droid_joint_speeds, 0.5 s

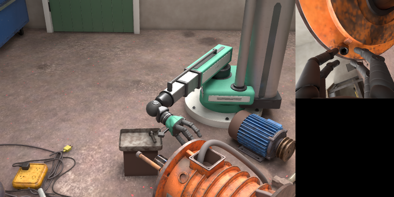R joints -58 102 102 79 -79 106, 231 748 296, -72 67 -19, -2 -30 -95, 38, tips 18 -23 147, 18 31 148, -18 22 147, -18 -22 146. Torso joints 13. Camera 349 1907 1184, 6 -86 -51, -100 -6 -1

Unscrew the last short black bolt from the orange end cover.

[0.00, 0.012, 0.012, 0.10, 0.01, 1.83, 0.82, 0.000, 0.010, 0.000, 0.000, -0.018, -0.001, 0.000, -0.009, 0.000, 0.000, 0.007, 0.002, 0.000]
